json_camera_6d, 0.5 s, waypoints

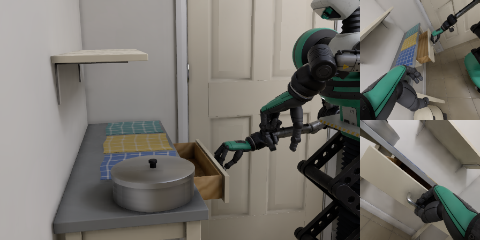R 158 180 1413, -51 85 10, -84 -48 -26, 0, tips 16 40 124, 23 54 126, 4 53 125, -12 57 122, -27 55 110. L 245 53 894, 2 98 21, 56 17 -81, 47, tips 15 -16 125, 24 -78 125, 6 -78 125, -10 -40 66, -21 -39 60. Base. Camera 1211, -2 -98 -21
{"right": {"position": [0.158, 0.180, 1.413], "rotation": [0.174, 0.218, -0.960, -0.841, -0.475, -0.260], "gripper": 0.000, "thumb": [0.016, 0.040, 0.124], "index": [0.023, 0.054, 0.126], "middle": [0.004, 0.053, 0.125], "ring": [-0.012, 0.057, 0.122], "little": [-0.027, 0.055, 0.110]}, "left": {"position": [0.245, 0.053, 0.894], "rotation": [0.828, -0.132, 0.545, 0.560, 0.168, -0.811], "gripper": 0.047, "thumb": [0.015, -0.016, 0.125], "index": [0.024, -0.078, 0.125], "middle": [0.006, -0.078, 0.125], "ring": [-0.010, -0.040, 0.066], "little": [-0.021, -0.039, 0.060]}, "base": [0.000, 0.000, 0.000]}

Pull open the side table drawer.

{"right": {"position": [0.175, 0.179, 1.415], "rotation": [0.170, 0.205, -0.964, -0.843, -0.477, -0.250], "gripper": 0.000, "thumb": [0.019, 0.071, 0.107], "index": [0.019, 0.033, 0.116], "middle": [0.004, 0.045, 0.121], "ring": [-0.012, 0.053, 0.120], "little": [-0.027, 0.051, 0.109]}, "left": {"position": [0.247, 0.052, 0.894], "rotation": [0.828, -0.131, 0.545, 0.560, 0.168, -0.811], "gripper": 0.047, "thumb": [0.015, -0.015, 0.124], "index": [0.024, -0.078, 0.125], "middle": [0.006, -0.078, 0.125], "ring": [-0.010, -0.041, 0.066], "little": [-0.022, -0.039, 0.060]}, "base": [0.000, 0.000, 0.000]}
